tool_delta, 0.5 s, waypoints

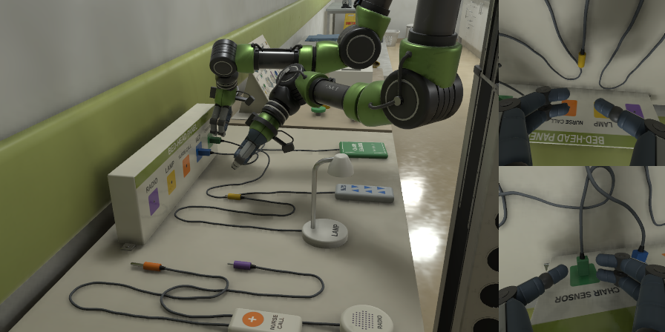R -95 435 1268, -17 98 -8, -20 -12 -97, 36, tips 0 -27 129, 12 26 130, -12 26 131. L -44 425 1013, -57 81 15, -25 0 -97, 32, tips 0 25 130, 12 -24 131, -12 -24 131. Base. Camera 523, -1 39 92, 100 3 0

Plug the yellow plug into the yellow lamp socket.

R578452432510463498501t500500500i500500500m500500500 L509495509501500500500t500500500i500500500m500500500 B500500500
